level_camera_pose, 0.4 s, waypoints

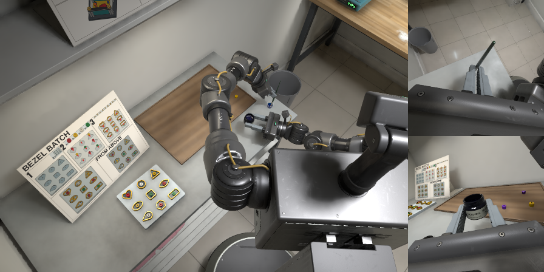R 241 1179 796, -96 0 30, 30 0 96, 42. L 353 1166 930, 64 77 8, 14 0 -99, 5. Base. Camera 1267, 4 86 52, 100 -4 0
R560795449404500530530500596042 L588791482564577508514500401005 B500500500

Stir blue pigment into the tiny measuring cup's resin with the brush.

R560795449404500530530500596033 L588792483564577509514500401000
